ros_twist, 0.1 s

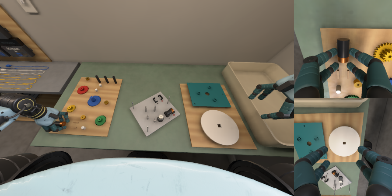R 311 -414 1039, 0 0 -100, -100 0 0, 64, tips 19 -40 131, 19 40 131, -19 40 131, -19 -40 131. L 278 472 828, 0 0 -100, 100 -1 0, 23, tips 19 20 130, 19 -19 131, -19 -17 130, -19 17 130. Base. Camera 121 3 1352, 55 2 -84, 4 -100 0

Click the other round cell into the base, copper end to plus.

right_twist: {linear: {x: 0.000, y: 0.000, z: 0.000}, angular: {x: 0.00, y: 0.00, z: 0.00}}
right_gripper: {position: 0.064}
right_thumb: {thumb_x: 0.000, thumb_y: 0.000, thumb_z: 0.000}
right_index: {index_x: 0.000, index_y: 0.000, index_z: 0.000}
right_middle: {middle_x: 0.000, middle_y: 0.000, middle_z: 0.000}
right_ring: {ring_x: 0.000, ring_y: 0.000, ring_z: 0.000}
left_twist: {linear: {x: 0.000, y: 0.000, z: 0.000}, angular: {x: 0.00, y: 0.00, z: 0.00}}
left_gripper: {position: 0.006}
left_thumb: {thumb_x: 0.000, thumb_y: -0.016, thumb_z: -0.005}
left_index: {index_x: 0.000, index_y: 0.016, index_z: -0.003}
left_middle: {middle_x: 0.000, middle_y: 0.019, middle_z: -0.006}
left_ring: {ring_x: 0.000, ring_y: -0.019, ring_z: -0.006}
cmd_vel: {linear: {x: 0.000, y: 0.000}, angular: {z: 0.00}}
